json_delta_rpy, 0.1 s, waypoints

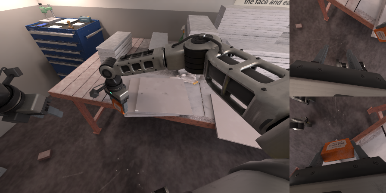R 480 -6 899, 0 1 -100, 84 55 0, 73. L 426 228 1001, 33 -9 -94, -26 -97 0, 55. Base. Head -17 46. Camera 117 -24 1321, 66 -20 -72, -29 -96 0

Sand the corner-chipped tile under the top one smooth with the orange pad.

{"right": {"position": {"x": 3.8, "y": 2.1, "z": -6.0}, "rotation": {"roll": -0.5, "pitch": 0.1, "yaw": -15.5}, "grip": 0.65}, "left": {"position": {"x": -0.1, "y": 0.1, "z": -0.3}, "rotation": {"roll": -0.1, "pitch": 0.1, "yaw": 0.5}}, "base": {"forward": -0.1, "left": 0.1, "turn_left": 0.0}, "head": {"pan": 0.2, "tilt": -0.1}}
